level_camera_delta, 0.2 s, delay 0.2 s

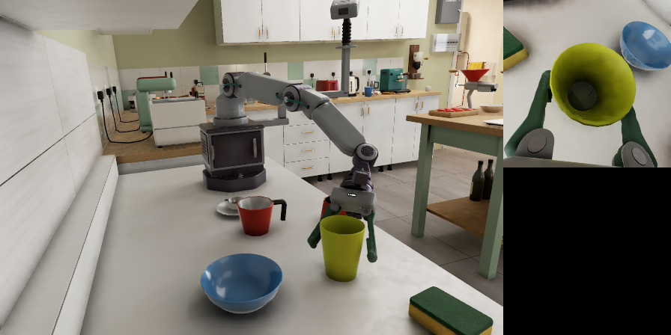R 157 335 567, -39 64 -65, -86 0 51, 100. Camera 391, -1 28 96, 100 5 0

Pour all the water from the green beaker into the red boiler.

R500500500500500500460
